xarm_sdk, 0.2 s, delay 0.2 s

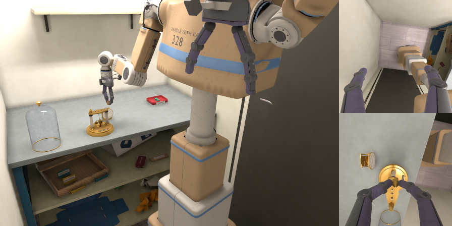R 120 -573 962, 0 0 -100, 3 100 0, 11, tips 0 -14 146, 0 14 146. L 332 308 1368, 0 0 -100, 0 -100 0, 126, tips 0 75 146, 0 -74 147. Base. Camera 705 601 1507, -60 -68 -43, -76 65 4
right.set_servo_cartesian([119.7, -573.2, 962.5, 179.8, -0.2, 178.1])
right.set_gripper_position(76)
right.move_thumb(0.0, -14.3, 145.6)
right.move_index(0.0, 13.6, 146.0)
left.set_servo_cartesian([332.1, 307.6, 1368.0, 180.0, 0.1, 0.0])
left.set_gripper_position(850)
left.move_thumb(0.0, 74.6, 146.0)
left.move_index(0.0, -74.0, 146.6)
base.move(0.0, 0.0, 0.0)

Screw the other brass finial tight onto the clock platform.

right.set_servo_cartesian([133.6, -582.4, 968.8, 180.0, 0.2, 212.7])
right.set_gripper_position(0)
right.move_thumb(0.0, -3.3, 141.3)
right.move_index(0.0, -2.3, 139.0)
left.set_servo_cartesian([332.1, 307.6, 1368.1, 180.0, 0.1, 0.0])
base.move(0.1, 0.0, 0.0)
